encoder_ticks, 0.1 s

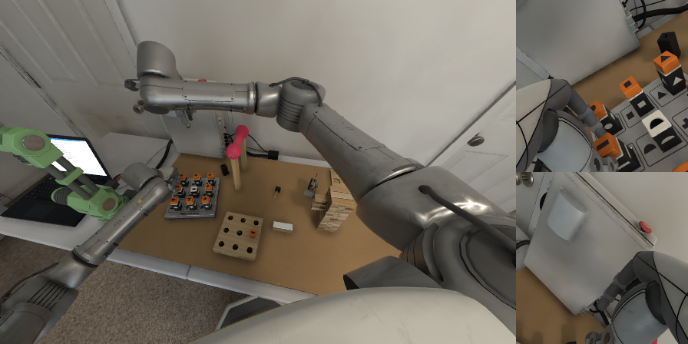R joints 86 22 -66 85 50 -98 91, 734 43 364, 0 0 -100, 96 -29 0, 17, tips 15 27 134, 17 74 135, 7 47 80, -11 44 71. L joints 32 35 -42 102 24 -69 39, 677 173 90, 2 0 -100, -97 25 -2, 13, tips 15 -30 134, 17 -71 135, 7 -48 68, -11 -46 60. Torso joints 755. Base. Head -18 48. Camera 132 -23 701, 63 -21 -74, -31 -95 0
3023,2303,1295,3020,2612,930,3080,17,15,27,134,17,74,135,7,47,80,-11,44,71,2416,2443,1567,3206,2323,1263,2496,13,15,-30,134,17,-71,135,7,-48,68,-11,-46,60,755,0,0,2048,1843,2593

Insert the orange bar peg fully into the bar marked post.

3023,2303,1295,3021,2612,930,3081,17,15,27,134,17,73,135,7,47,80,-11,43,71,2426,2449,1574,3227,2334,1238,2499,18,15,-28,134,17,-73,135,7,-48,68,-11,-46,61,755,0,0,2048,1844,2593
